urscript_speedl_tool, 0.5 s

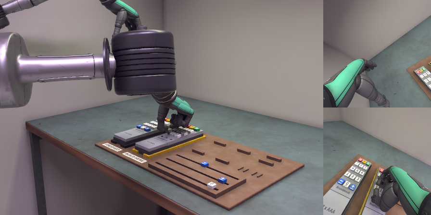R 19 336 979, -17 97 19, 74 0 67, 3, tips 18 33 107, 18 58 108, 7 45 65, -10 41 58, -22 41 52. L -108 98 1190, 0 100 0, -71 0 -70, 96, tips 15 12 123, 21 -106 124, 4 -106 125, -13 -107 122, -28 -104 102. Base. Camera 378, 0 26 96, 100 1 0

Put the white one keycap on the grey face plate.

speedl(in_tool([0.003, 0.000, -0.009, 0.00, 0.00, 0.00]), a=5) # right
rq_move(254) # right
set_thumb([0.000, 0.000, 0.000]) # right
set_index([0.000, 0.000, 0.000]) # right
set_middle([0.000, 0.000, 0.000]) # right
set_ring([0.000, 0.000, 0.000]) # right
set_little([0.000, 0.000, 0.000]) # right
speedl(in_tool([0.000, 0.000, 0.000, 0.00, 0.00, 0.00]), a=5) # left
rq_move(0) # left
set_thumb([0.000, 0.000, 0.000]) # left
set_index([0.000, 0.000, 0.000]) # left
set_middle([0.000, 0.000, 0.000]) # left
set_ring([0.000, 0.000, 0.000]) # left
set_little([0.000, 0.000, 0.000]) # left
set_base([0.000, 0.000, 0.000])
